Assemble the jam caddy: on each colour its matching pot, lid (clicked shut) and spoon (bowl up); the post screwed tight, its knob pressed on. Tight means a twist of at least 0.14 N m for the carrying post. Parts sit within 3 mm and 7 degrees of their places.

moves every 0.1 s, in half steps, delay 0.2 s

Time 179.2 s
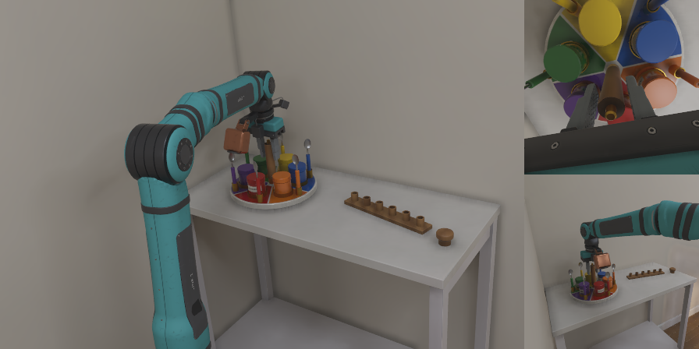C524 R490676669503600505580500441038

R499498496495500504500
hold
hold
R497496500500500500475
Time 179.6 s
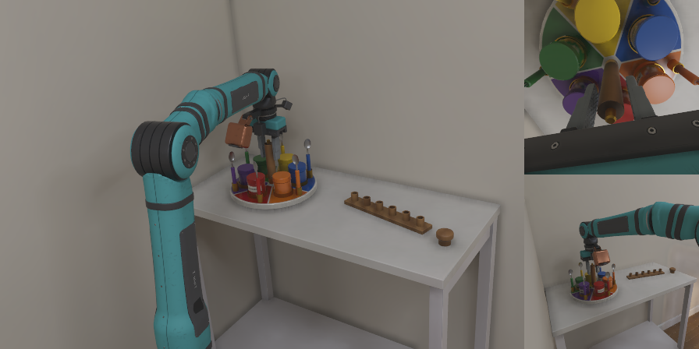C524 R490677669500600500581500441038

hold
hold
hold
R499498498
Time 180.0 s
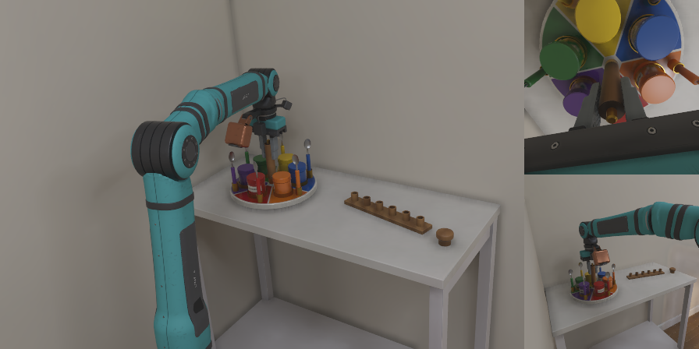C524 R490677669500600500581500441025

R499500498
R499502498
hold
hold
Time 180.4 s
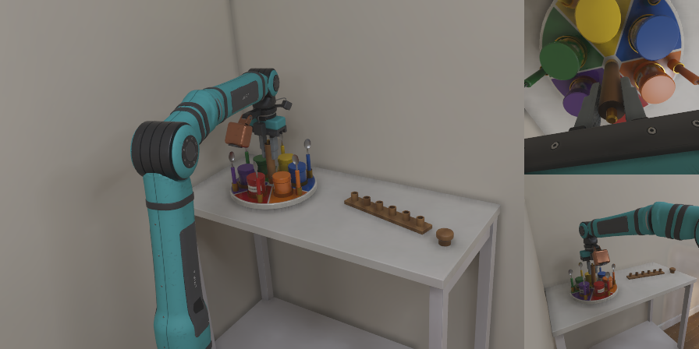C524 R490677669500600500581500441025

R499502498500546500500
R499502498500592500500
R499502498500622500500
R498502499500626500500
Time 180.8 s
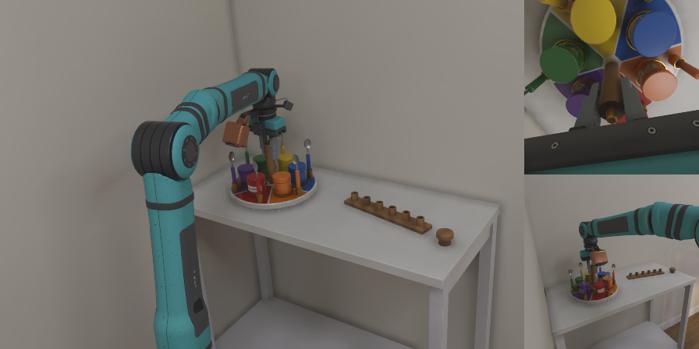C524 R490677669500600500570500428025

R498502499500626500500
R499502498500626500500
R498502498500626500500
R498502498500628500500
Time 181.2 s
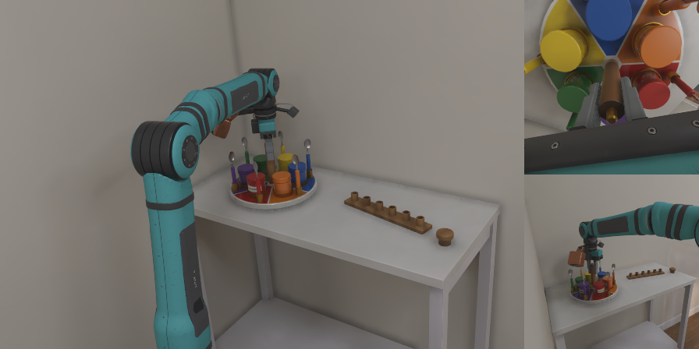C524 R490677669500600500486500401025

R497502499500628500500
R497502499500628500500
R499502499500626500500
R498502499500626500500
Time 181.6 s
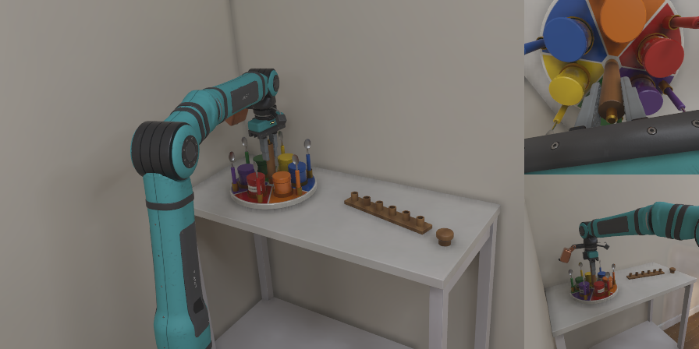C524 R490677669500600500418500443025

R498502499500626500500
R498502500500628500500
R498500500500628500500
R500500500500628500500
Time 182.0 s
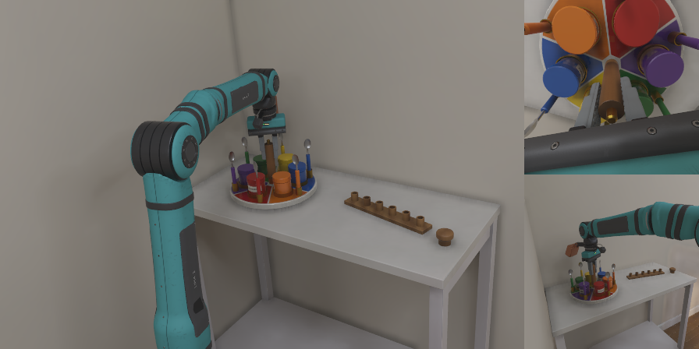C524 R490677668500600500401500511025

R500500500500626500500
R500500500500626500500
R500500500500628500500
R500500500500628500500
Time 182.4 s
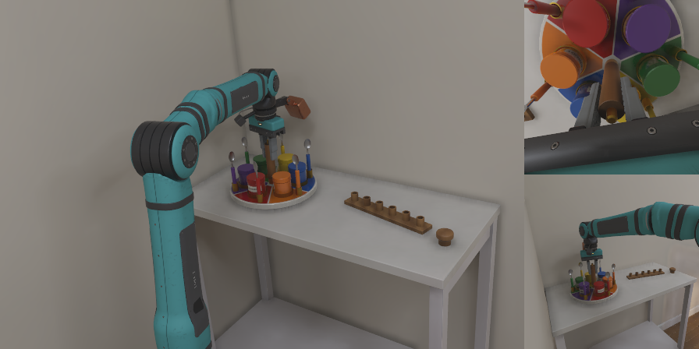C524 R490677669500600500441500580025

R500500500500628500500
R500500500500626500500
R500500498500626500500
R499500498500626500500
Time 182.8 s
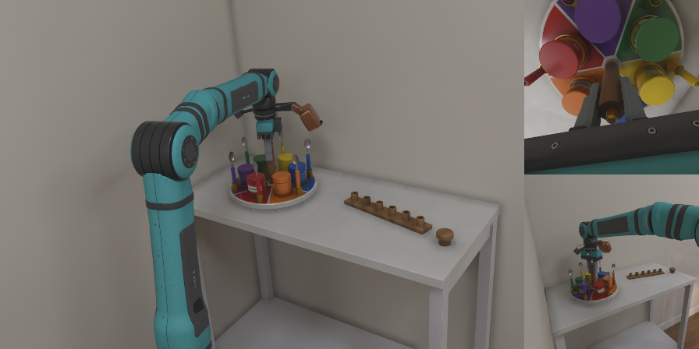C524 R490677669500600500529500596025

R499500498500628500500
R499500498500628500500
R500500497500628500500
R499500497500620500500
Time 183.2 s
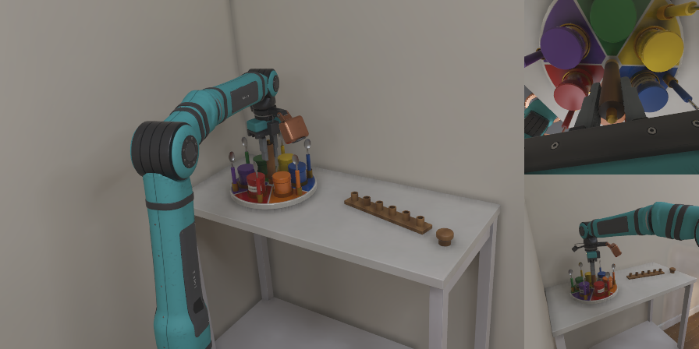C524 R490677669500600500585500553025

R500500498500582500500
hold
hold
hold
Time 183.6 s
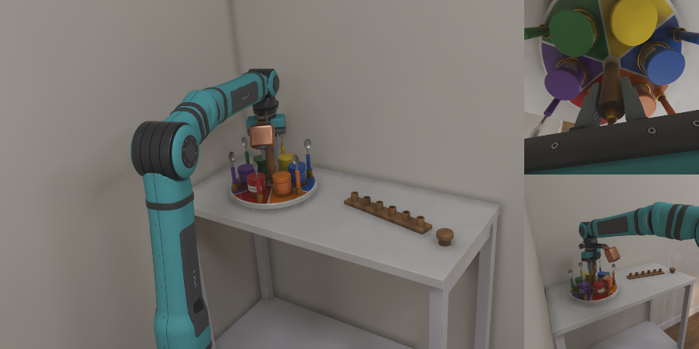C524 R490677669500600500599500490025

hold
R498500498500500500510
hold
hold
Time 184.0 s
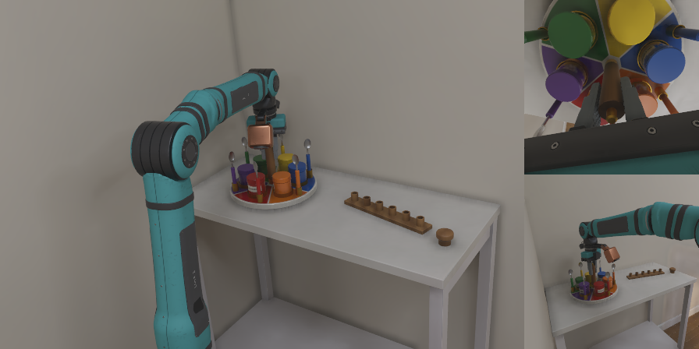C524 R490677669500600500599500489025

hold
R500496498500476500500
R500496498500432500500
R498496498500394500500
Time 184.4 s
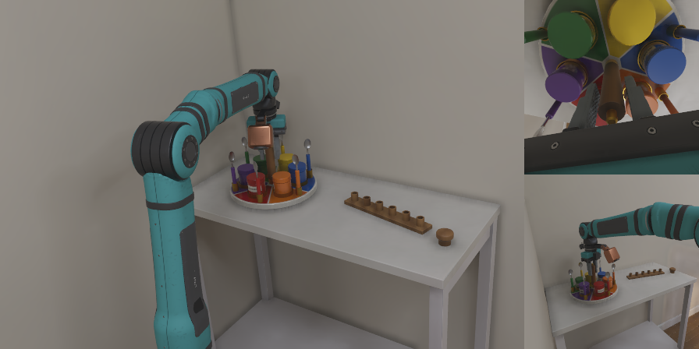C524 R490677669500600500600500493035

R498498498500376500500
R499498498501374498500
R499498497501374498500
R497496498501374498500
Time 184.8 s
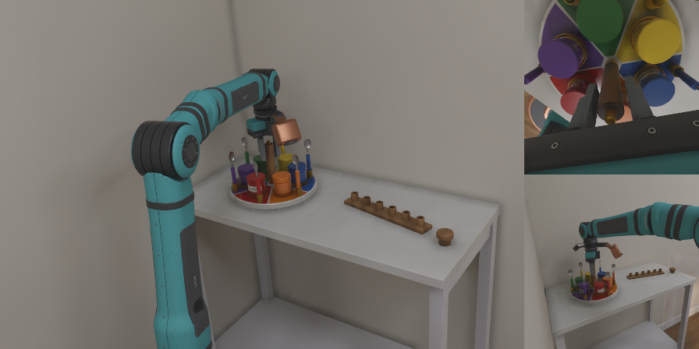C524 R491677669500600500579500562035

R497496497500372500500
R498496496500372500500
R499496498502374499500
R498496498502374500500
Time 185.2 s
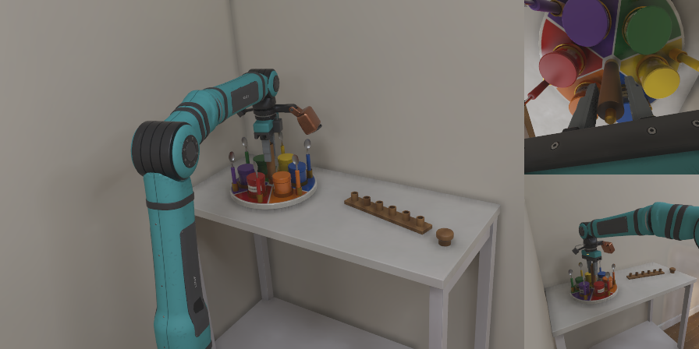C524 R490677669500600499507501600035

R498498498502374500500
R499498497500374500500
R499498497500374500500
R497496497501374501500
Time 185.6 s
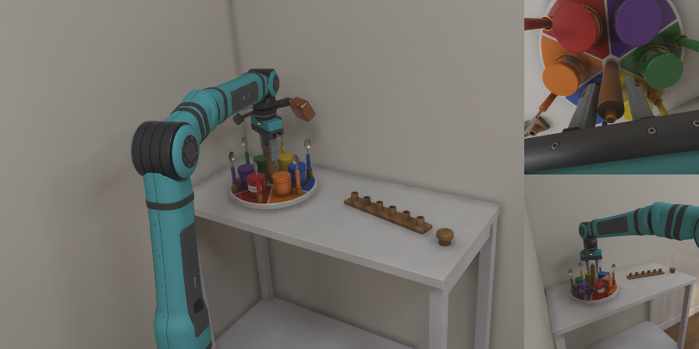C524 R490677669500600500432500573035

R498496497501374502500
R499496498501374502500
R498498498500374500500
R498498498500374500500
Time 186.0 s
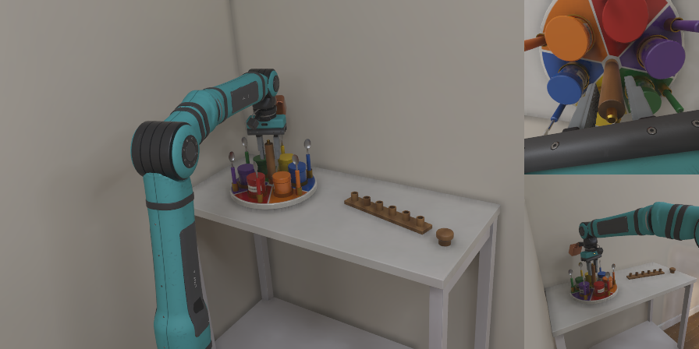C524 R490677669500600500400500509035

R498498498500374500500
R499496497502374501500
R498496499502372501500
R499496499500372500500
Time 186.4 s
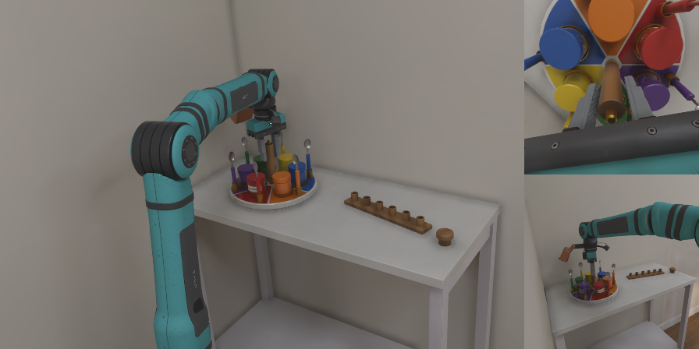C524 R490677669501600500433500426035

R499498498498374501500
R497498499498374501500
R498498498498374500500
R498496498500374500500
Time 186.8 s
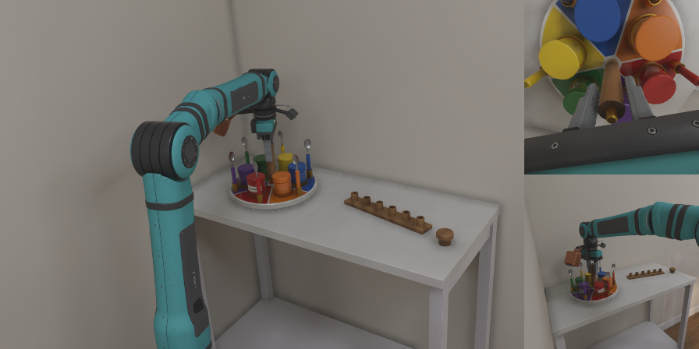C524 R490677669500600500499500400035

R499496497500374500500
R499498497500398500500
R498498499498442499500
R499498498499480498500
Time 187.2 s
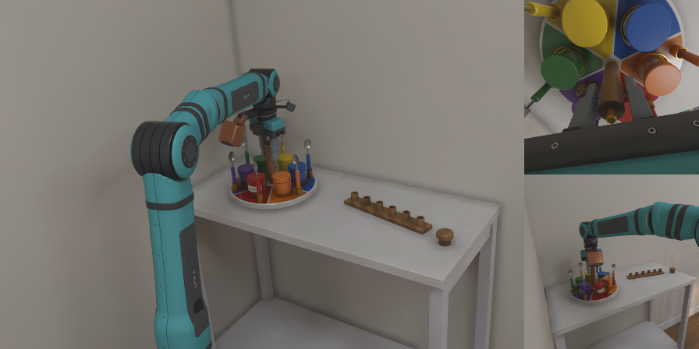C524 R490677669500600500577501437035

hold
R498496497500502500478
hold
hold
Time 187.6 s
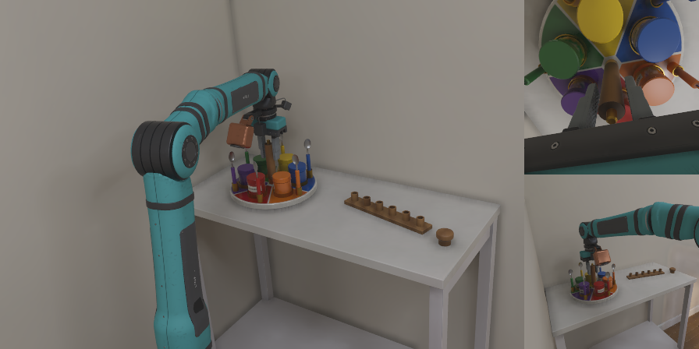C524 R490677669500600500583500444025

hold
R499498498500524500500
R499498498500568500500
R499498498500606500500
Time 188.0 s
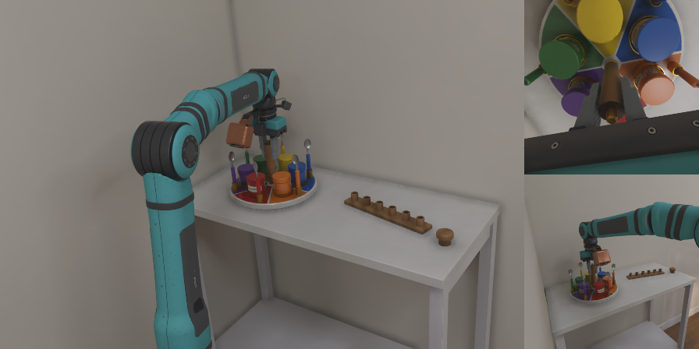C524 R490677669500600500580500440025

R499498499500622500500
R498498499500626500500
R498498499500626500500
R498498498500626500500
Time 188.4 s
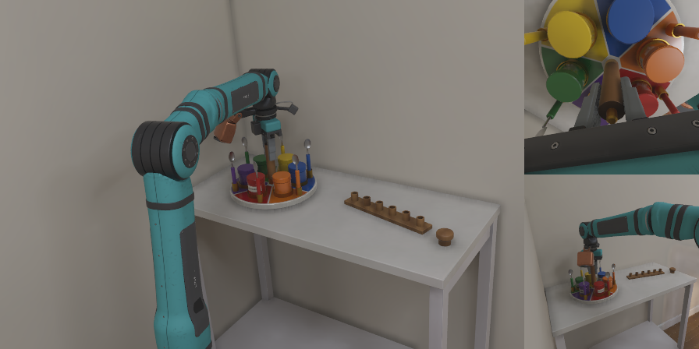C524 R490677669500600500529500404025

R498498498500626500500
R498498498500628500500
R497498499500628500500
R497498500500626500500
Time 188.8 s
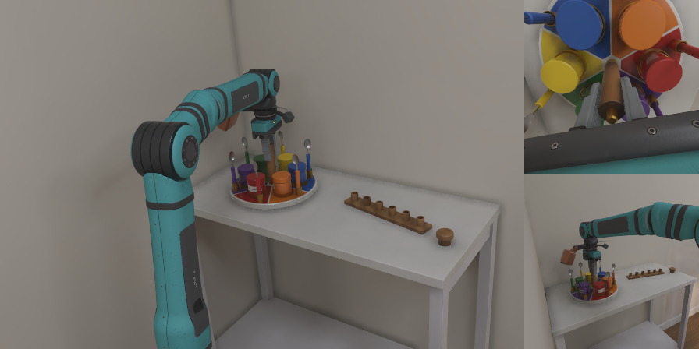C524 R490677669500600500450500414025

R499498499500626500500
R498498499500626500500
R498498499500626500500
R498498500500626500500
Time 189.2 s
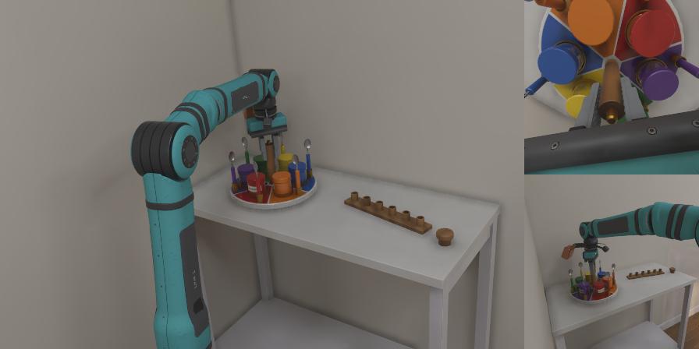C524 R490677668500600500402500479025

R498498500500626500500
R500498500500628500500
R500498500500628500500
R500498500500626500500
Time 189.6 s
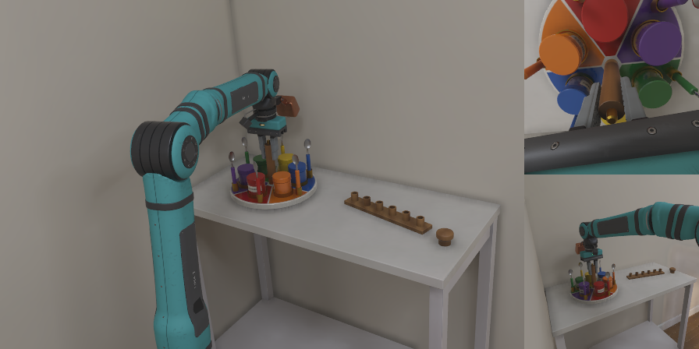C524 R490677668500600500418500558025

R500498500500626500500
R500498500500626500500
R500498500500626500500
R500498498500626500500
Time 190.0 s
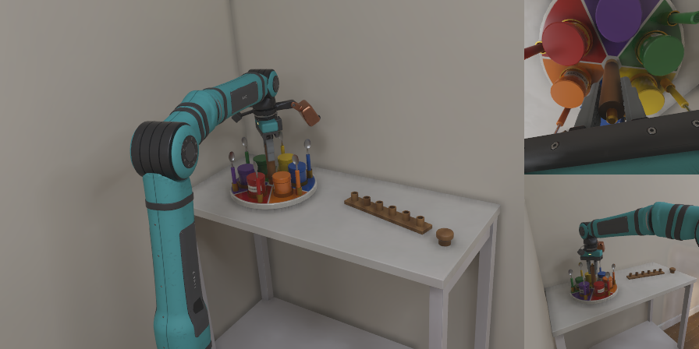C524 R490677669500600500487500599025

R500498498500628500500
R499498498500628500500
R499498498500626500500
R500498497500626500500
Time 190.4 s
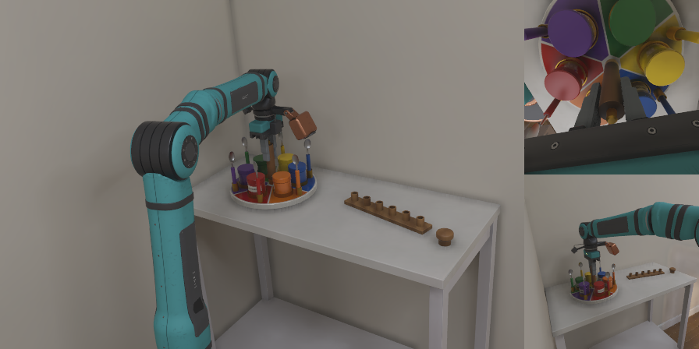C524 R490677669500600500572500569025

R499498497500626500500
R499498497500602500500
R498498498500558500500
hold
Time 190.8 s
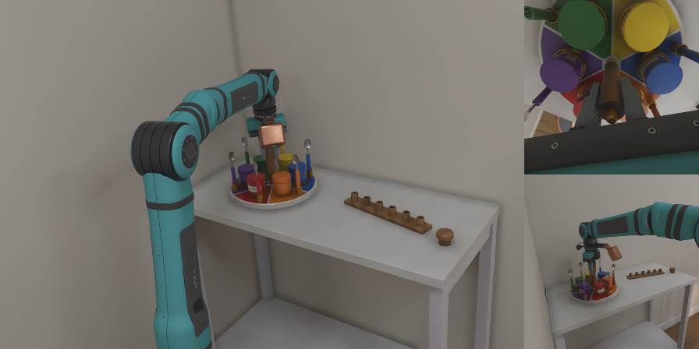C524 R490677669500600500600500498025

hold
hold
R500498498500500500510
hold
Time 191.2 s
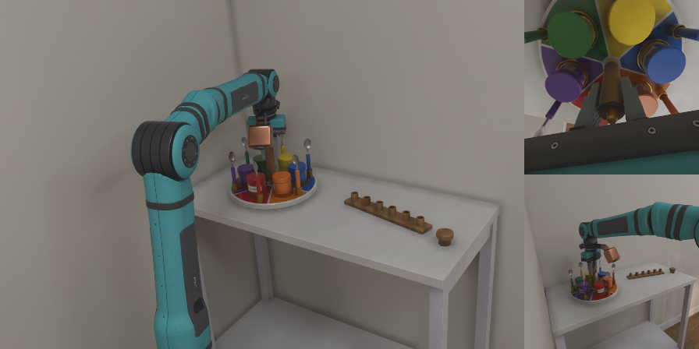C524 R490677669500600500599500489025

hold
hold
R498496498500492500500
R498496498500454500500
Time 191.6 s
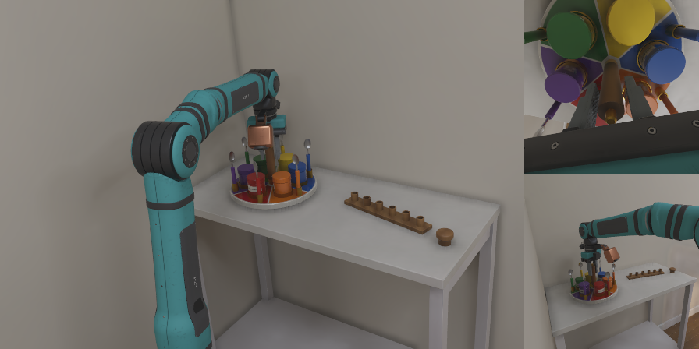C524 R490677669500600500599500489035

R498496498500410500500
R498498498502382500500
R498498498502374500500
R497498497500374500500
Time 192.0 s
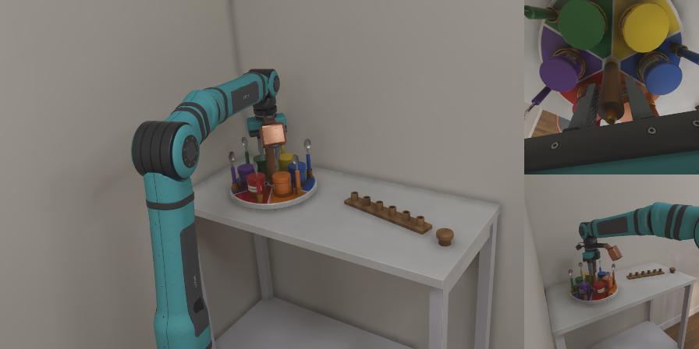C524 R490677669500600500594500535035

R498496496501374498500
R497496497501374499500
R499496498502374499500
R499498498500374500500
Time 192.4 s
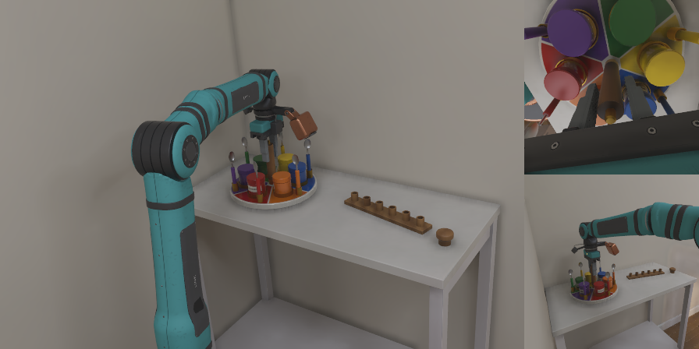C524 R490677669500600500547500588035

R498498498500372500500
R498498498502372500500
R499496498502374500500
R499496497503374499500
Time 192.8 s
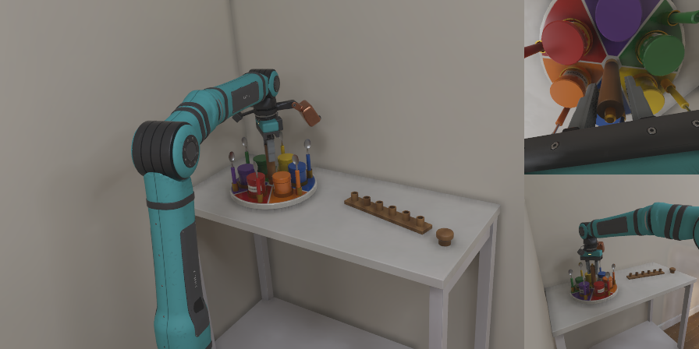C524 R490677669500600499457500590035

R500496497501374498500
R497498497500374500500
R499498498500374500500
R497498499501374502500
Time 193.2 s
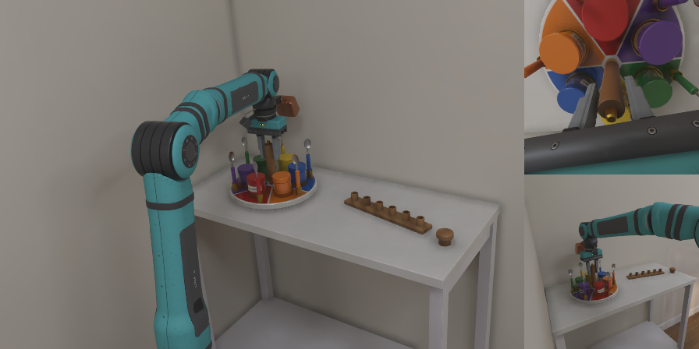C524 R490677669501600500408501539035

R498496498500374502500
R498496498500374502500
R499498497500374500500
R499498497500374500500
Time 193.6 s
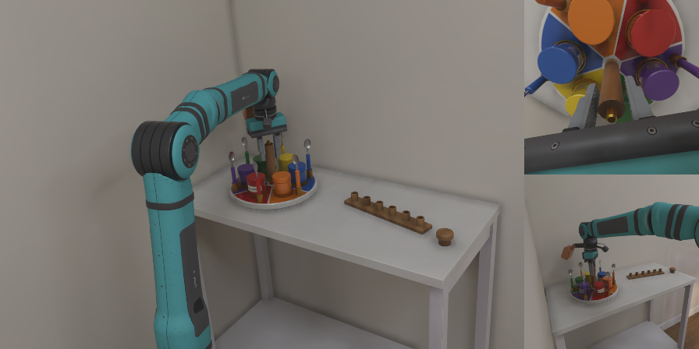C524 R490677669500600500414500450035

R499498499500374500500
R499498498500372500500
R499498498500372500500
R498496498498374500500
